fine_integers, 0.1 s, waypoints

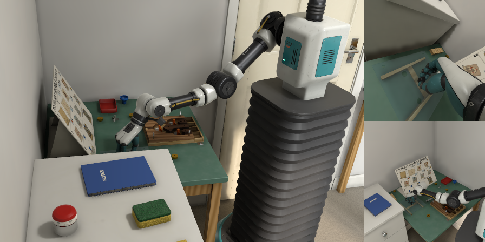R 677 -150 48, 0 0 -100, 96 27 0, 11, tips 15 35 125, 24 60 125, 6 61 125, -11 42 56, -22 42 52. Base. Camera 1178 1113 978, -44 -76 -49, -88 47 6
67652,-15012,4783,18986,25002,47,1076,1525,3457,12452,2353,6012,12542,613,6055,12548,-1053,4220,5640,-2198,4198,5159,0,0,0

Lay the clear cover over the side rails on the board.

67465,-15149,7317,18983,24993,63,0,1597,4244,12218,2306,5688,12434,602,5656,12422,-1074,4246,5607,-2130,4110,5235,-14,8,-5
